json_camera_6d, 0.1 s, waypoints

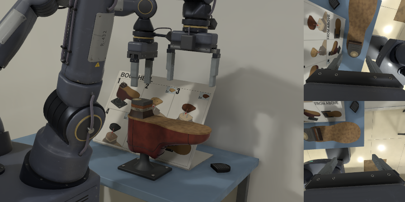R 101 -58 972, -7 98 21, 86 16 -49, 110. L -33 -61 1152, -7 98 21, -46 16 -88, 74. Base. Camera 470, 6 -98 -21
{"right": {"position": [0.101, -0.058, 0.972], "rotation": [0.513, -0.147, 0.846, 0.856, 0.165, -0.490], "gripper": 0.110}, "left": {"position": [-0.033, -0.061, 1.152], "rotation": [0.887, 0.155, -0.434, -0.456, 0.158, -0.876], "gripper": 0.074}, "base": [0.000, 0.000, 0.000]}

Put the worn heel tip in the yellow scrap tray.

{"right": {"position": [0.100, -0.058, 0.972], "rotation": [0.513, -0.148, 0.846, 0.856, 0.164, -0.490], "gripper": 0.110}, "left": {"position": [-0.029, -0.053, 1.154], "rotation": [0.844, 0.170, -0.508, -0.531, 0.143, -0.835], "gripper": 0.074}, "base": [0.000, 0.000, 0.000]}
